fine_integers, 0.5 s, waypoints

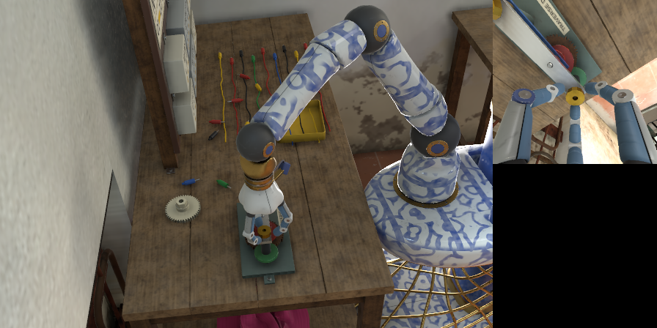R 499 134 113, 0 0 -100, -25 97 0, 37, tips 0 -26 146, 23 13 146, -23 14 146. Base. Camera 605 931 1037, -8 -74 -67, -98 18 -8
49928,13365,11287,3914,-31152,-17,3695,0,-2635,14599,2306,1320,14643,-2272,1363,14642,0,0,0

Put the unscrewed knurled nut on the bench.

49963,13391,11371,-13002,-28597,-42,3164,0,-2399,14706,1922,1101,14689,-1927,1140,14683,-10,7,1
